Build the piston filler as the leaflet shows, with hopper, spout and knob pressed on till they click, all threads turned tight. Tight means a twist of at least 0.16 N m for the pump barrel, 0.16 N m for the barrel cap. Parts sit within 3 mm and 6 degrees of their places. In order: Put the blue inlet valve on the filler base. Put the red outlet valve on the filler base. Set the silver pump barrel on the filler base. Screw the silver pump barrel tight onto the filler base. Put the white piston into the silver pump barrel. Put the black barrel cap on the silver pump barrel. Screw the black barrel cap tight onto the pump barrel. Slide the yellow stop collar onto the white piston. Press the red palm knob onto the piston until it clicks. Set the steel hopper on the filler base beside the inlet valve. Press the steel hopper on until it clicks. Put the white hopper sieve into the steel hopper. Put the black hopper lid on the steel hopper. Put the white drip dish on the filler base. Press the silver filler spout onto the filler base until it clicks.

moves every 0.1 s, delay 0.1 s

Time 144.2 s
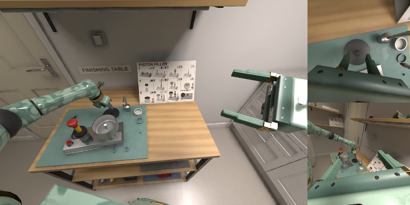C545 R545544305412507548542461582110e620586230 L425636374509595529594501467043e388567295

Le498482506
Le500484506
hold
hold
hold
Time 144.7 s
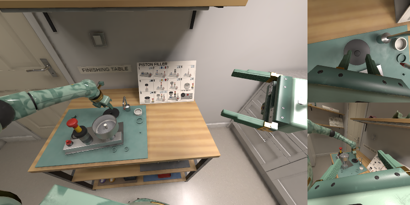C545 R545544305412507548542461582110e620586230 L425636374509595529594501467043e387559298

L501509501
L501518502
L501525504
L499527504
L500522503500500500500
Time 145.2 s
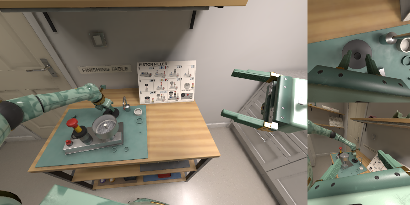C545 R545544305412507548542461582110e620586230 L425644375509595529594501466043e390562299

L500515502
L500507501
hold
hold
L500500500500500500460
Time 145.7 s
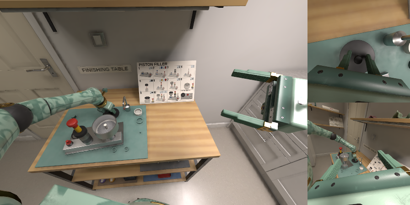C545 R545544305412507548542461582110e620586230 L425650376509595529594501466043e394566300

L500500500500500500460
L500500500500500500460
hold
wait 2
L500488499500501500500
L500475498500503500500
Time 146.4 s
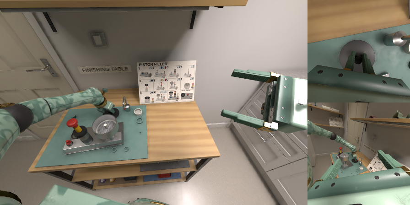C545 R545544305412507548542461582110e620586230 L425650376509595529594501466022e394566300

L501462497500506500500
L502454494500509500500e484476496
L503449489499511500500
L504449484499511500500
L505451479499512499500
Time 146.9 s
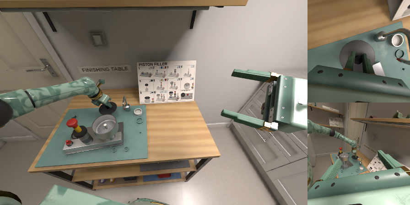C545 R545544305412507548542461582110e620586230 L426630373512595528589501455022e386556297

L506453473499512499500
L508457467499512500500
L509462462499512500500
L509469457499512500500
L509475453499511500500
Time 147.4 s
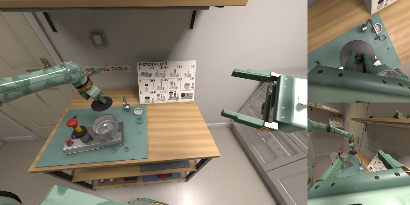C545 R545544305412507548542461582110e620586230 L430606358518595524578501438022e376546287

L510481449499511500500
L510488448499512500500
L510497449499512500500
L509505454499510500500
L507510466499508499500
